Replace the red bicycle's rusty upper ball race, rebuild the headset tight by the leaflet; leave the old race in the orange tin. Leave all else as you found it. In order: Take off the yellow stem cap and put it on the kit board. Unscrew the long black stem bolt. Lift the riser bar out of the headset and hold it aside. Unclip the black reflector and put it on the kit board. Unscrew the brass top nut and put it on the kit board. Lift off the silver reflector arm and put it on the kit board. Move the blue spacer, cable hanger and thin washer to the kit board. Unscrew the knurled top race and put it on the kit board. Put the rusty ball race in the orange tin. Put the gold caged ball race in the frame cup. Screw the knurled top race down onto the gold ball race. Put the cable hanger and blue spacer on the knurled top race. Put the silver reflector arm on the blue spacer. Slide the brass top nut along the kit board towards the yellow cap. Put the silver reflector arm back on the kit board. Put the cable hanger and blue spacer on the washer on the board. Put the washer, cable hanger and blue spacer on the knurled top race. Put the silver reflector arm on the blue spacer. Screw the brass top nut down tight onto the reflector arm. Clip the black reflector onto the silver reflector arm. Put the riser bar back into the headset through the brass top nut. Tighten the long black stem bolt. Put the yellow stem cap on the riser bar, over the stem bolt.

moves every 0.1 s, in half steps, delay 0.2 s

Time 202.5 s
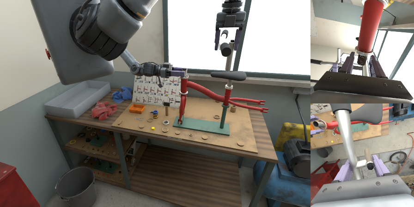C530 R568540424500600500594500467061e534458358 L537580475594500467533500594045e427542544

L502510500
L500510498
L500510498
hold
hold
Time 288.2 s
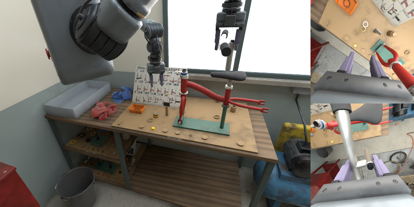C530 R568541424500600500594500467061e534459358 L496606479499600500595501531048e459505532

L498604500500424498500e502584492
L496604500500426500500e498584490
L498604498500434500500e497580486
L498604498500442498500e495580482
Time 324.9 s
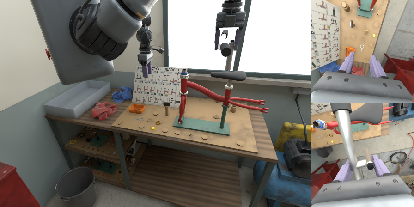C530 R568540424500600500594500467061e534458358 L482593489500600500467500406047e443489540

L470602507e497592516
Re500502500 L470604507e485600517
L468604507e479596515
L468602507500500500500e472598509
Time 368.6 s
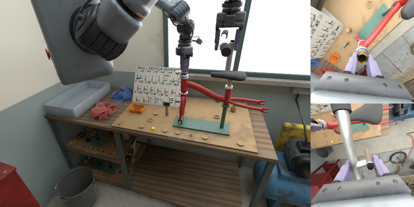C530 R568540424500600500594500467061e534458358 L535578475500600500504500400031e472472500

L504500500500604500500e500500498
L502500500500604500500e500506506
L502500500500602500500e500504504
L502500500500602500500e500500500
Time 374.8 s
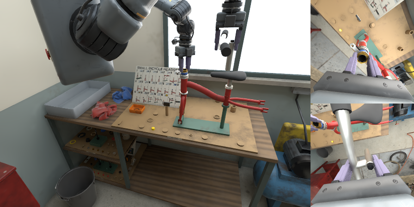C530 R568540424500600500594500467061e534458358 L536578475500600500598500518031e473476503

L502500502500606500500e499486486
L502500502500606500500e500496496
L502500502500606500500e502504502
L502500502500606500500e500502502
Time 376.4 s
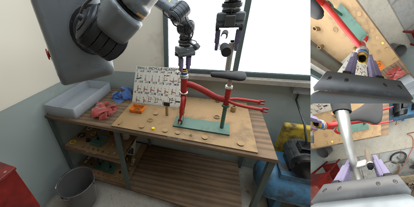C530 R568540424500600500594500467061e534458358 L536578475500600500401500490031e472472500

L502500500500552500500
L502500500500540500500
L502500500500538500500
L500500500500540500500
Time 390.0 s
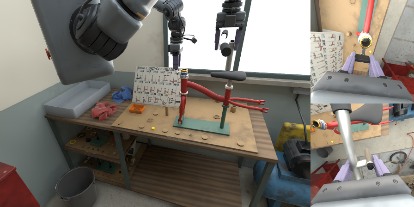C530 R568540424500600500594500467061e534458358 L525575479500600500468500405041e466480516

L502516500
L502520502
L502516502
L502518502
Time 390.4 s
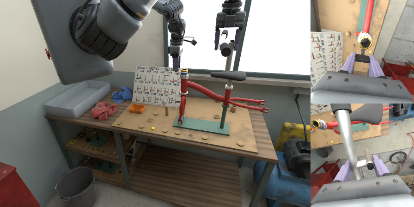C530 R568540424500600500594500467061e534458358 L525577479500600500467500405041e467481516

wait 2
L502514502
L504512502
L504508502
L504504502
L504502502
L504498502
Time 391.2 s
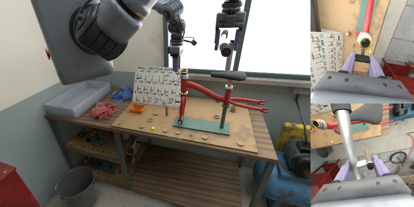C530 R568540424500600500594500467061e534458358 L525577479500600500467500405041e467481516

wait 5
L504498502500500500515
hold
hold
hold
hold
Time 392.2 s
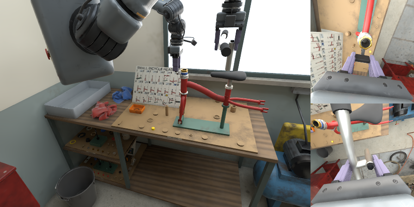C530 R568540424500600500594500467061e534458358 L526577479500600500467500405054e467481516

hold
L500486500500496500500
L500464500500490500500
L480458495500484500500
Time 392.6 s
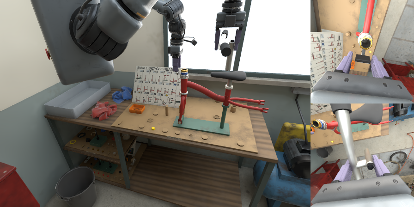C530 R568540424500600500594500467061e534458358 L526576479500600500468500405056e467481516

L445470484500478500500
L415488476500472500497e462488534
L403504470500472500500e464496534
L403520466500472502500e475510531
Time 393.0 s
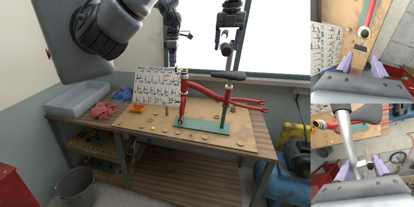C530 R568540424500600500594500467061e534458358 L515569476501600500484500401056e460477521

L407536466500470502500e487522525
L419554470500468500496e499534520
L437576475500466500500e516548511
R496498510 L459592480498466502500e526560501
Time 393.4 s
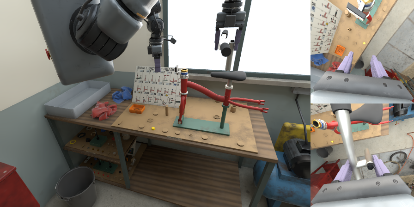C530 R568540424500600500594500467061e534458358 L495577469501600501507501400050e457481527

R483498525 L481602487498470502500
R468498545 L492606494500472500497
R457498562 L496606494500472500500
R449500574 L496606494500472500500
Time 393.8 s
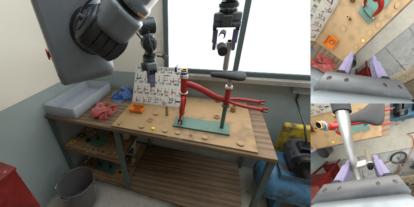C530 R564541430501600500594499467061e534458362 L489599466500600500531500405047e463496527

R444500578e489494558 L496606494500472498500e519576487
R442500580e487496561 L496606494500472498497
R444498580e485498563 L498604494500474500500
R444498580e483502565 L498606496500474500500
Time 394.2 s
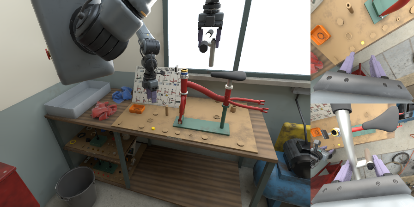C530 R552541446501600499594499467061e532458375 L488622465500600500551500414044e468514524

R444498580e481504567 L498606496500476498500
R444500580e477504569 L498604496500482498497
R444502580e471506569 L500600498
R451514572e475514563 L500586500500498498500e487568485
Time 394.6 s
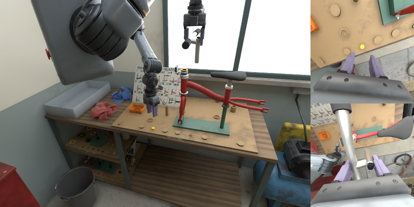C530 R540542464500600499594499467061e528459391 L487646464500600500565500424041e468531519

R459536558e488524552 L500564500
R474548537e500528534 L500538500
R491546516e509524516 L504514500
R500530502e510516502
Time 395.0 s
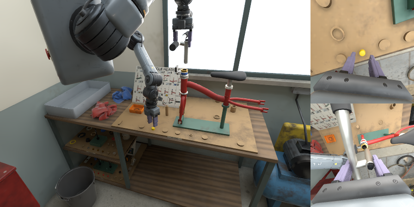C530 R531549477500600500594499467061e524463403 L487661464500600500565500424041e466542516

R502510500e506506498
Re500500498
L500500502
hold
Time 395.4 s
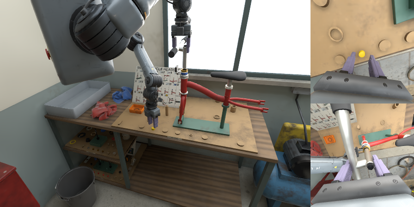C530 R531553477500600500594500467061e526466404 L487661464500600500565500424041e466542516

hold
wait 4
R500504500 L500514498e490520500
R498510498 L500526498e482536497
R498514498 L496528498e484530497
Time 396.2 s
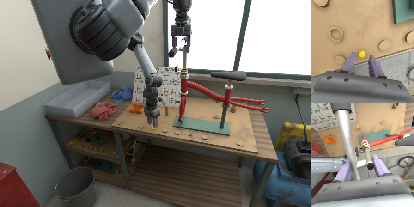C530 R531554477501600500594499467061e526466404 L488662464501600500565500424041e466544516

R500514500 L500520500
R502520500 L502516502
R502528500 L500514500
R500534500
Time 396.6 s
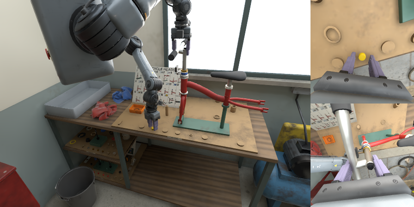C530 R531558477500600500594499467061e527468404 L487667464500600500565500424041e463549515

R500536500 L502502500
R500532500
R500526500
R500518500 L500500500
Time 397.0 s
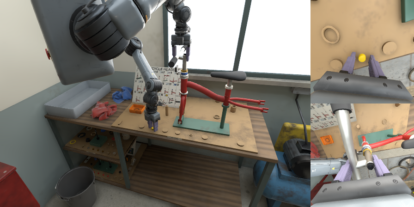C530 R531566477500600500594500467061e529472405 L487668463500600500565500424041e463549515

R500512500
hold
hold
L500500500500500502460
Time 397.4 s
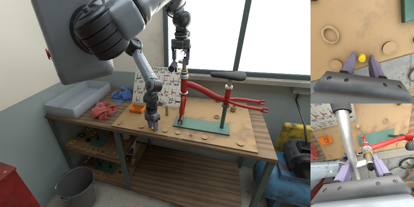C530 R531569477500600500594499467061e530474406 L487668463500600500565500424041e463549515

hold
hold
hold
hold
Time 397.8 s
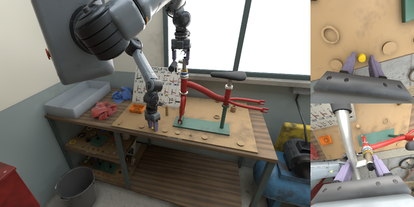C530 R531569477500600500594500467061e530474406 L487668463500600500565500424041e464549515

hold
hold
hold
hold
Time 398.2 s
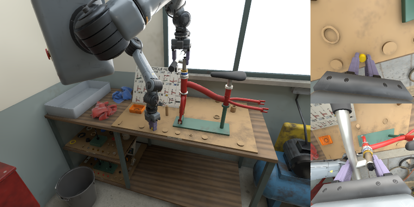C530 R531569477500600500594499467061e530474406 L487668463500600500565500424021e464549515

hold
R500502500500500500517
hold
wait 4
R500486500 L500486500
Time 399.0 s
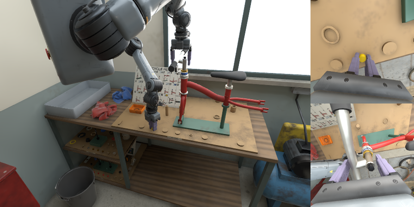C530 R531570477500600500594499467078e530474406 L487668463500600500565500424021e464549514

R500464500 L500462500
R504450500500484500487 L500436506
R510452498500454502500e480460489 L497414514
R514466497500428502471 L495400522
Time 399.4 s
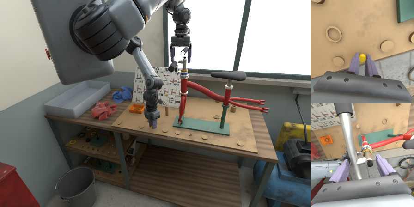C530 R531563477501600500596499472078e529471405 L487660464500600500565500424021e464545518

R516486495500412500500 L493396526
R516500495500404500479 L491396530e486426543
R514502497500402500500 L491396530e484424539
R508502498500402500495 L493396530e478424539
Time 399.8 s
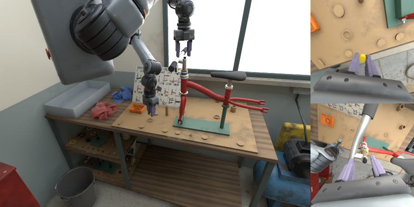C530 R535559476500600500594500534038e524464403 L486638469500600500565500424021e461530528

R502502498500400500500 L491396532e472428535
R502504500500402500495e486486503 L491396532e469428533
R502504500500402500500e496498502 L493396530e465426528
R500504500500402500496e484488503 L493396530e465414520
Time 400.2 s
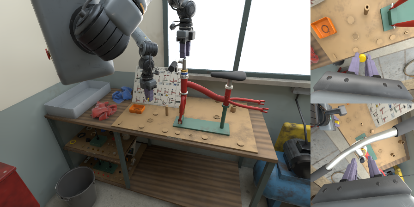C530 R536560475500600500546500589028e520460404 L484615476500600500565500424021e455514535

R500504500500406500500 L491400528e463406516
R498502500500418500500 L493414526e464416510
R500502500500438500500 L495436520e470430503
R500502500500462500476 L498460510e482450497
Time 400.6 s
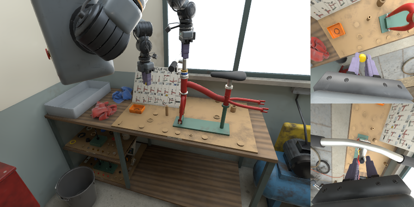C530 R536560475500600500478500598024e516457406 L482593482500600500565500424021e447495539

R500500500 L500482504
L500496500
hold
hold
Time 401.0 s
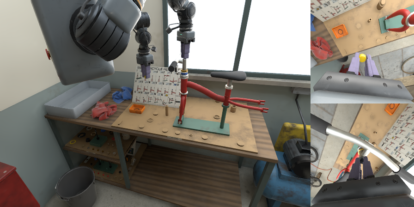C530 R536561475500600500462500593011e515456406 L482588483500600500565500424021e445489539

hold
R500498500500516500500
R500498500500536500500
R500498500502564500500
R500500500502588500500
R500500500500600500500
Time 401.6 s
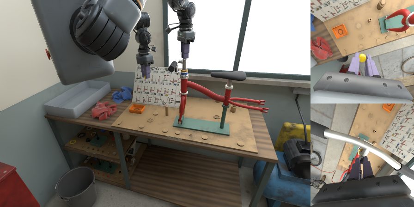C530 R536561475500600500481500598011e517458405 L482588483500600500565500424021e445489539

R500500502500602500500
R500500502500604500500
R500500502500602500500
R500500502502602500500
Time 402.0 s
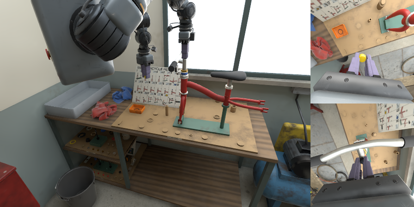C530 R536561475500600500553500585011e523463404 L482588483500600500565500424021e445489539

R500500502502604500500
R500500502500604500500
R500500502500602500500
R500500502502602500500
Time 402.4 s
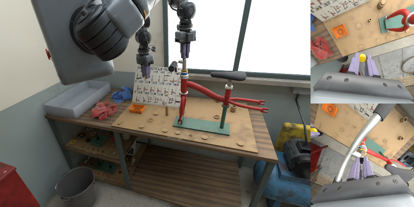C530 R536561475500600500598500522011e528468403 L482588483500600500565500424021e445489539

R500500502502602500500
R502500502502604500500e508510498
R502500502502604500500e502500498
R502500502500602500500e498496500
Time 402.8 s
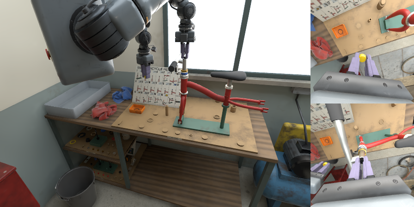C530 R536561475500600500585500447011e531473403 L482588483500600500565500424021e445489539

R502500502500602500500e500500500
R502500502500604500500e500500498
R502500500500604500500e502502498
R502500500500602500500e500500498
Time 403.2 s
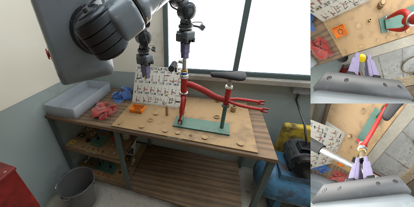C530 R536561475500600500523500403011e531473403 L482588483500600500565500424021e445489539

R502500500500602500500e498498500
R502500500500604500500e500500500 L500500500
R502500500500604500500e498496500
R502500500500602500500
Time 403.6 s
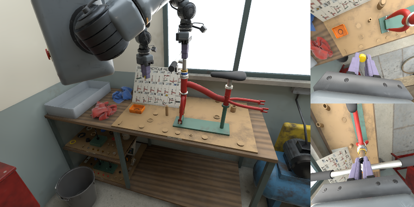C530 R536561475500600500447500415011e531473403 L482588483500600500565500424021e445489539

R502500500500602500500e500500500
R502500500500604500500e498496502
R502500500500596500511e498496502
R500500500500560500500
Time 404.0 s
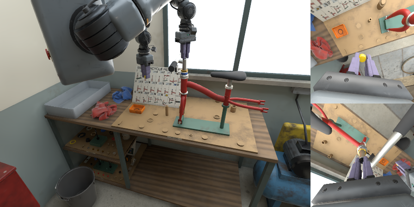C530 R536561475500600500403500477011e531473403 L482588483500600500565500424021e445489539

hold
hold
hold
R500500500
